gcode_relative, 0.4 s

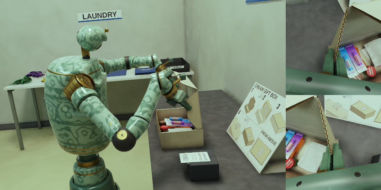R 539 -196 217, 62 32 -72, 50 -86 4, 3. L 540 197 221, 62 -33 -71, -50 -86 -4, 3. Base. Camera 347 -1405 638, -1 96 -27, 100 -1 -8

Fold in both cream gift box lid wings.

T1 G91 G1 X-8.5 Y11.7 Z-2.6 A1.4 B-1.5 C-11.4 S4.7
T2 G91 G1 X-9.4 Y-11.3 Z-3.4 A-1.2 B-1.5 C11.5 S4.2
